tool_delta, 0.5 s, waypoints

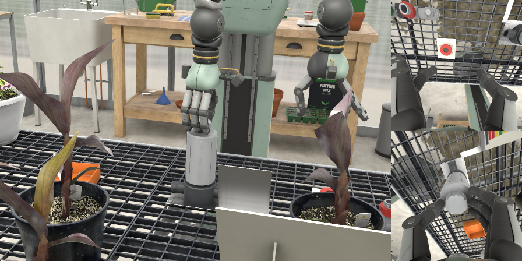R 31 378 1090, 0 100 1, -42 1 -91, 45, tips 0 -32 145, 23 30 146, 0 30 147, -23 29 147. L 314 346 1101, 0 100 0, -97 0 23, 76, tips 0 48 145, 23 -95 135, 0 -46 147, -23 -95 135. Base. Camera 1337, 1 34 94, 100 -4 0

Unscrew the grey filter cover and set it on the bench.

R500498501500500486478t500516496i500492499m500490499r500491499 L500500500500500500499t500500500i500496496m500500500r500496496 B500500500
